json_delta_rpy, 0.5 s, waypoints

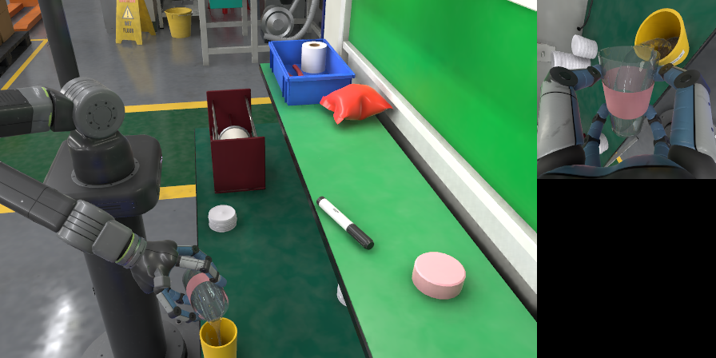R 248 -392 791, 74 -4 -67, -62 34 -71, 82, tips 0 -49 146, 49 5 146, 3 48 146, -45 -4 146. Camera 283 -1043 1460, 12 83 -54, 99 -14 0

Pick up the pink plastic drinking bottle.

{"arm": {"position": {"x": 0.2, "y": -2.3, "z": 7.1}, "rotation": {"roll": 7.1, "pitch": 2.0, "yaw": 0.1}, "grip": 0.44, "thumb": {"thumb_x": 0.0, "thumb_y": 13.3, "thumb_z": -2.1}, "index": {"index_x": -20.2, "index_y": -5.2, "index_z": -3.2}, "middle": {"middle_x": -3.5, "middle_y": -20.6, "middle_z": -4.0}, "ring": {"ring_x": 18.3, "ring_y": 3.5, "ring_z": -4.0}}}
